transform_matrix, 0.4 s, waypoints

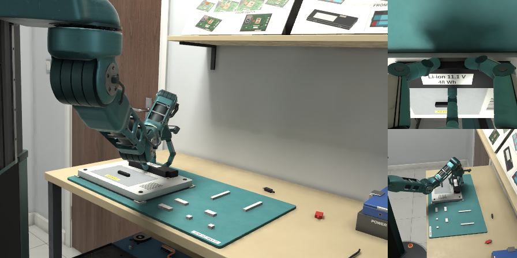R 220 569 53, -4 -3 -100, 22 -98 2, 55, tips 0 -32 151, 28 16 151, -37 21 153. Base. Camera 214 -738 416, 10 98 -17, 99 -9 5
matrix: 0.975 0.217 -0.043 0.220 0.215 -0.976 -0.033 0.569 -0.049 0.023 -0.999 0.053; gripper: 0.055; thumb: 0.000 -0.032 0.151; index: 0.028 0.016 0.151; middle: -0.037 0.021 0.153
base: 0.000 0.000 0.000

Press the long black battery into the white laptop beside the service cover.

matrix: 0.975 0.218 -0.042 0.220 0.216 -0.976 -0.033 0.569 -0.049 0.023 -0.999 0.047; gripper: 0.040; thumb: 0.000 -0.022 0.148; index: 0.012 0.011 0.145; middle: -0.012 0.007 0.144
